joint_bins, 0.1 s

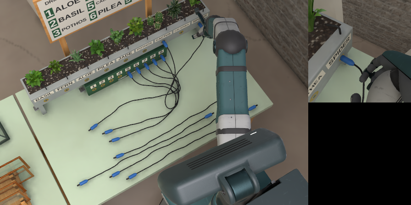R joints 30 65 76 16 69, 658 -301 144, 38 43 -82, 5 -89 -45, 14, tips 17 27 107, 18 68 108, 7 43 70. Torso joints 781. Base. Camera -135 363 1684, 36 -20 -91, -50 -87 -1

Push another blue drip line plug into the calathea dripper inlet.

123 120 149 111 123 37 128 128 128 127 127 128 128 128 128 128 128 128 128
